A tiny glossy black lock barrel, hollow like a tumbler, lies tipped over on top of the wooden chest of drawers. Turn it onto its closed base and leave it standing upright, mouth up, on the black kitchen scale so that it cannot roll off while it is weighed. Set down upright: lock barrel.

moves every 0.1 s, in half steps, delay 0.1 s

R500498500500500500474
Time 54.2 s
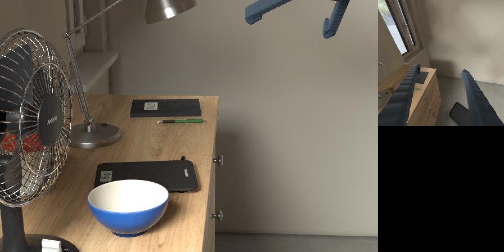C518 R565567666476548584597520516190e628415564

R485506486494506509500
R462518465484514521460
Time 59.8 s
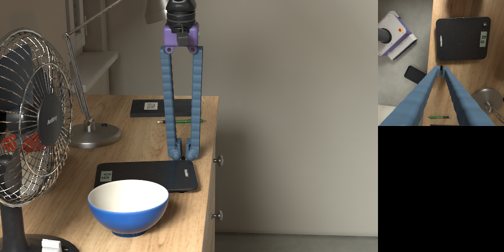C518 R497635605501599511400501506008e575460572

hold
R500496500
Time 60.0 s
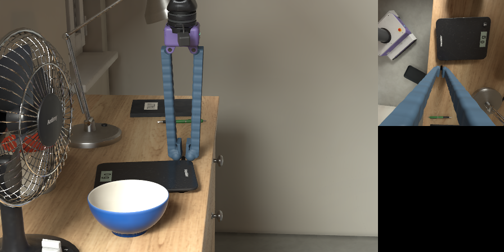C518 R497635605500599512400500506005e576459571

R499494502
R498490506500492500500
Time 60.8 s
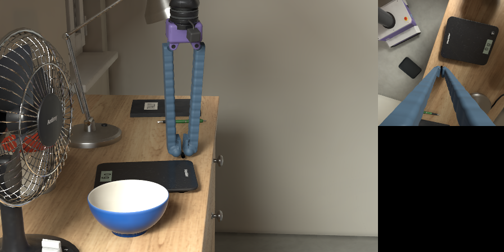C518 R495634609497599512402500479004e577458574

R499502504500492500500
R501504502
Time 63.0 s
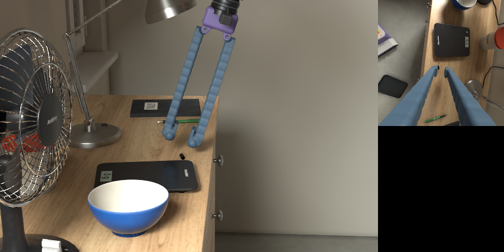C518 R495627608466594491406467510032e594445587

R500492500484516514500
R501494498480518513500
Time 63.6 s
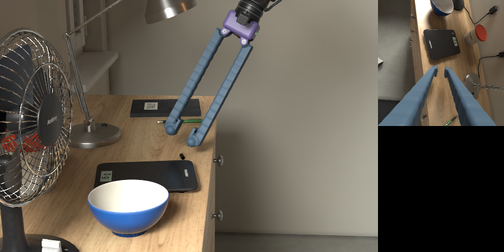C518 R495625607450585482417458537032e599444596

R502494499471526517500
R501492496466530520500
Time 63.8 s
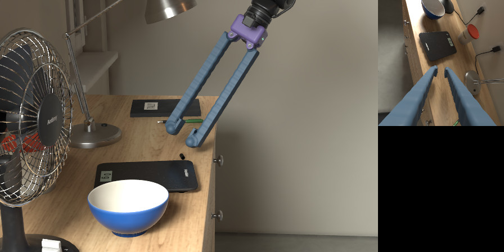C518 R496625607443579479424458549032e600446600

R501494496459534522500
R503496497455536521500
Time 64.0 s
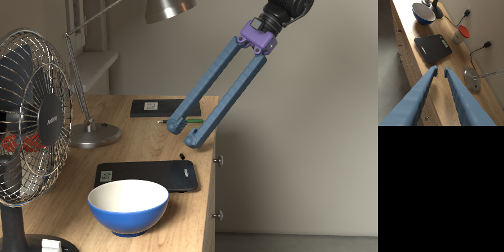C518 R496624606434571476435461565032e600449606

R503496497451536522500
R501498496451534522500
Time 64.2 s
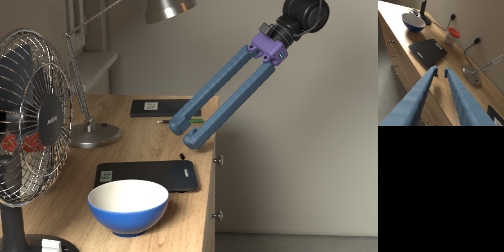C518 R496624606425561475448469579032e600455613

R501500498450534524500
R501502496450530524500
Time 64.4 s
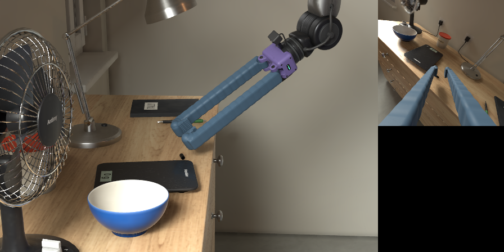C518 R496624606417550475461480590032e597464620

R501504496450528524500
R502502499462520519500
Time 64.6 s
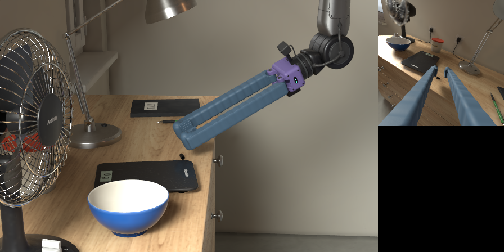C518 R496625606411539477473494596032e594475626

R503500497482510512500
hold
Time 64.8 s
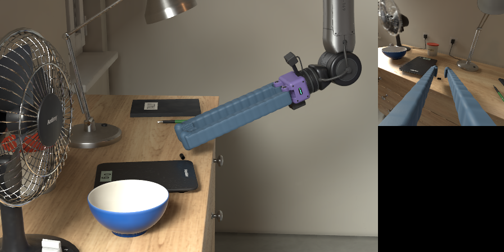C518 R496625606408533479477500597032e593481629

R499498496
hold
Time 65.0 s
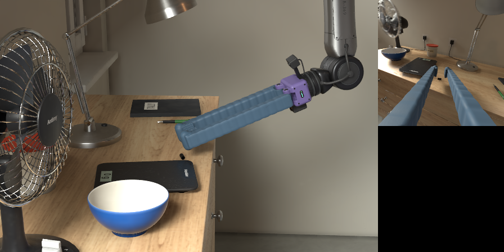C518 R496625606408533479477500597032e592481629

R501498498
hold
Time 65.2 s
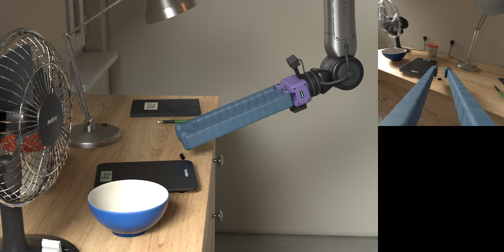C518 R496625606408533478477500597032e592482629

hold
hold
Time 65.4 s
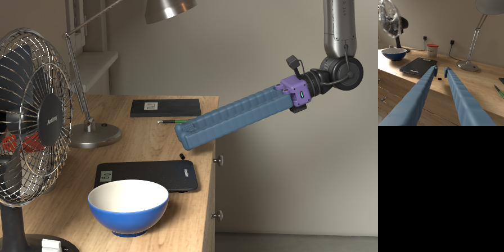C518 R496625606408533478477500597032e592482629

R499498498
hold
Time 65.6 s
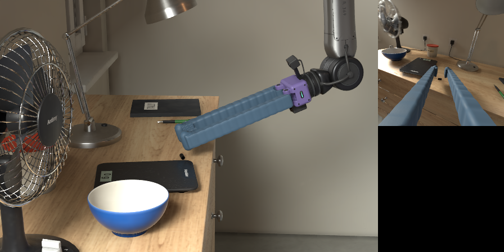C518 R496625606408533478477500597032e592482629

hold
hold
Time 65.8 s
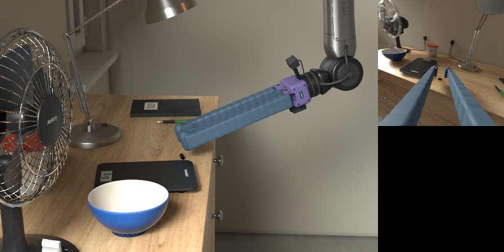C518 R496625605408533478477500597032e592482629

R501496498517490490500
R499496496537482479500
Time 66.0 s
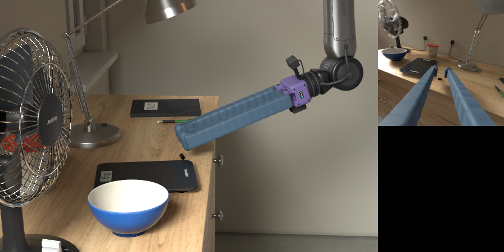C518 R496625605409536477474496597032e593478627

R502496494544478472500
R501498496544474472500
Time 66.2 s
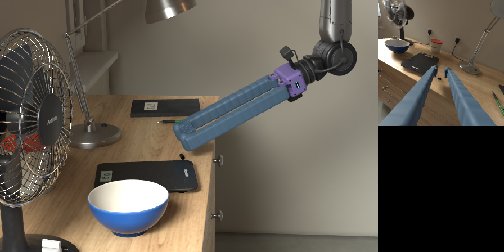C518 R496625604415548477465483592032e595467620

R501498498543472472500
R503496497543470472500
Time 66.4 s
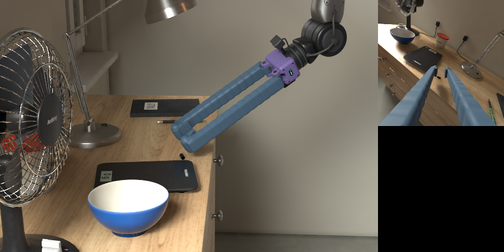C518 R496625604423559476453473584032e598457613

R501498496540468473500
R501500498538466475500
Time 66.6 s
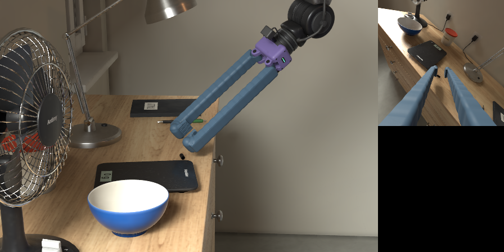C518 R496625604432570477441466573032e599450605

R500498500533470478500
R501496498528474480500
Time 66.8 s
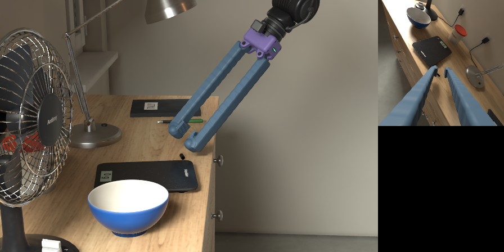C518 R496625604441578478429463561032e600446600

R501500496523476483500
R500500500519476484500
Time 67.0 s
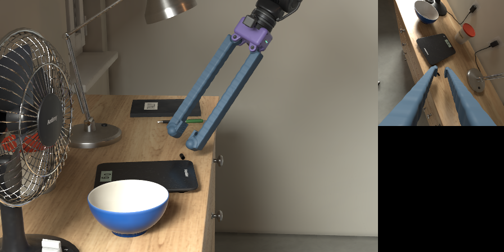C518 R496626603448583480422463550032e599444596

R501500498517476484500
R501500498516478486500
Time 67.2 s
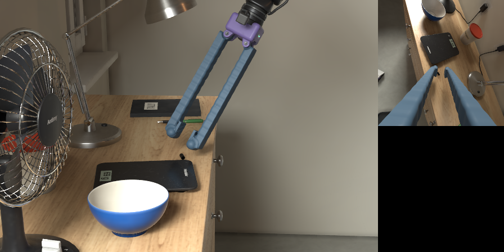C518 R496626603455587481416465540032e598444593

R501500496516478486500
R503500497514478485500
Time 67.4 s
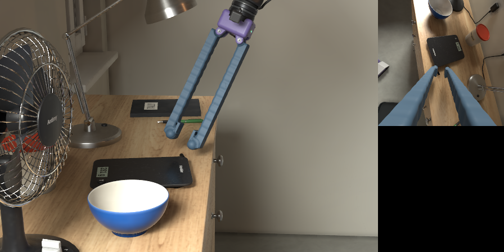C518 R496626603461590482411467531032e596444590

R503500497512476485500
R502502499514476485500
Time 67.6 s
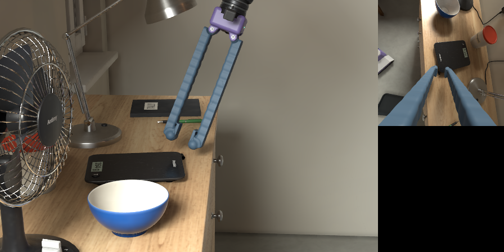C518 R496626603468593483407471522032e594445589

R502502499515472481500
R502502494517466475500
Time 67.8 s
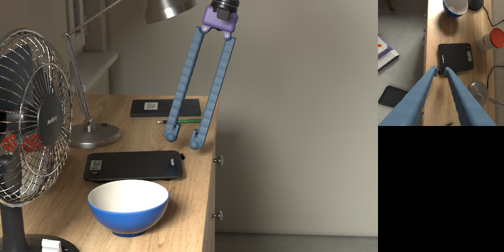C518 R496626602475596485403477510032e591447586

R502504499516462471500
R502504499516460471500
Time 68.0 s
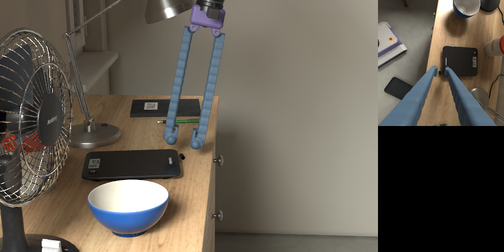C518 R496627602488599488401487495032e586452583

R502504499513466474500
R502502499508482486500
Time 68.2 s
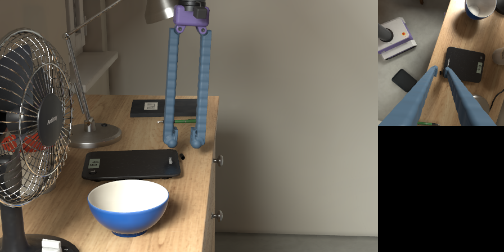C518 R497628602499600492402498481032e580458581

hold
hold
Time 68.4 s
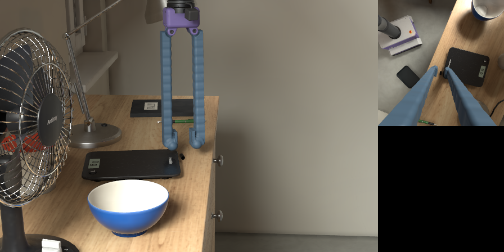C518 R497628602502600493402500479032e579459580

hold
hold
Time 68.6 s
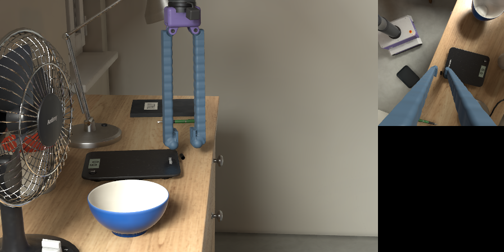C518 R497628602501600493402500479032e579459580

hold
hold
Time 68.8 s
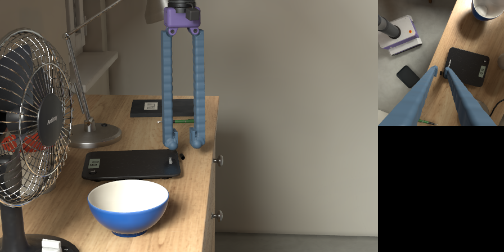C518 R497628602501600493402500479032e579459580

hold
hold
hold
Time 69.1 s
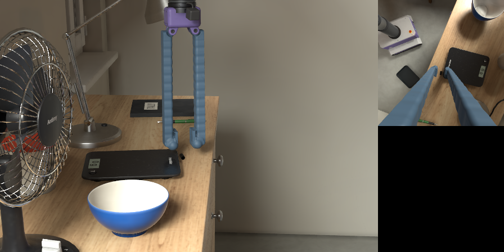C518 R497628602501600493402500479032e579459580

hold
R503498503502466501496
R509498504501430502500
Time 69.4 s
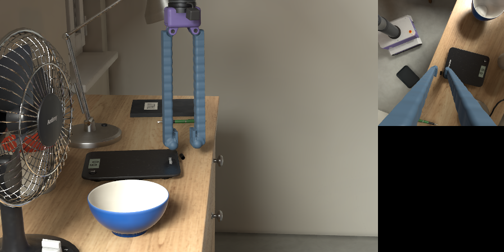C518 R497628602501600493403500476032e579459580

R509498506501416502500
R508498508503416503500
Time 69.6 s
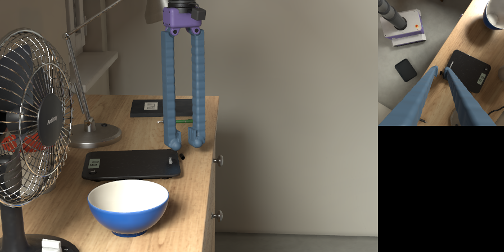C518 R498628603502600494415499447028e579459580

R508500508503414503500
R508500508503414503500
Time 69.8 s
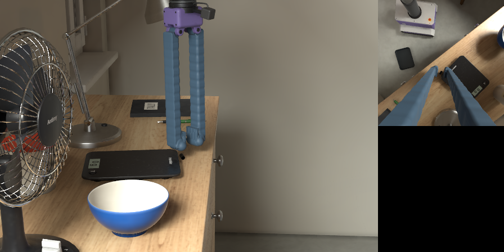C518 R499628603502600496436498423028e579458579

R505500512502414501500
R503502511502414499500
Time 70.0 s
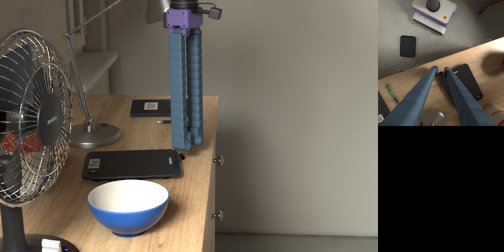C518 R499628605502600498465499406028e579458579

R499504510502420499500
R500506508502440501500
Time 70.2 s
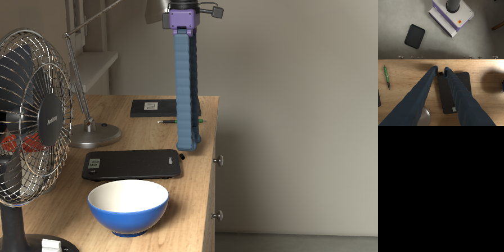C518 R500629606504600499497499400028e578459579

R500506506502462501500
R501504502502482501500
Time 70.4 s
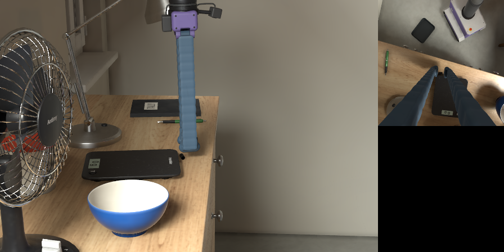C518 R500630606504600500517499401028e578459579

hold
hold
